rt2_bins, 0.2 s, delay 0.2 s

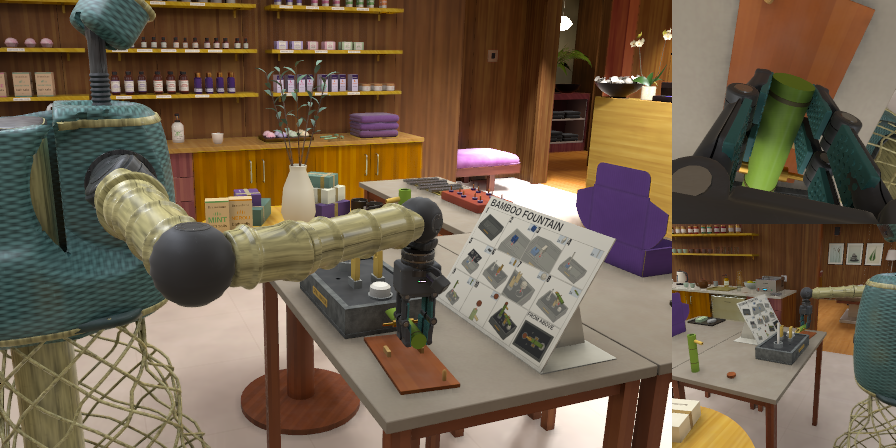R 562 -580 79, 0 1 -100, -99 16 0, 30. Base. Camera -35 -1578 606, 38 89 -26, 92 -39 0

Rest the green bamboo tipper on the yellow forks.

0 134 160 146 137 126 132 199 128 128 128
